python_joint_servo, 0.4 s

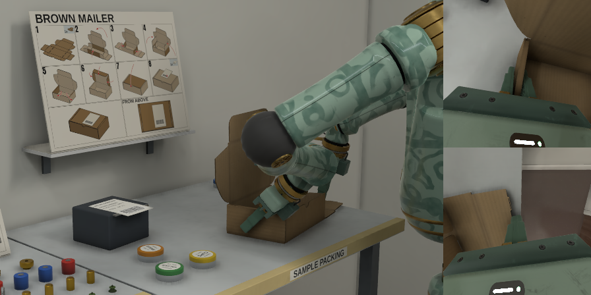R joints 55 55 -83 113 67 -83 90, 417 -261 815, 25 -3 -97, -2 -100 3, 0. L joints 62 29 -104 110 33 -93 128, 453 90 828, 69 -3 -72, -4 -100 1, 14. Torso joints 358. Base. Camera -176 1432 1280, 45 -87 -19, -89 -46 1
right.servo_j([0.960, 0.959, -1.454, 1.969, 1.171, -1.449, 1.574])
right.gripper.move(0.000)
left.servo_j([1.083, 0.510, -1.816, 1.926, 0.569, -1.619, 2.231])
left.gripper.move(0.014)
torso.move(0.358)
base.move(0.000, 0.000, 0.000)

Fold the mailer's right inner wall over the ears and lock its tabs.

right.servo_j([0.977, 0.943, -1.442, 1.953, 1.243, -1.498, 1.649])
left.servo_j([1.057, 0.494, -1.830, 1.887, 0.509, -1.623, 2.264])
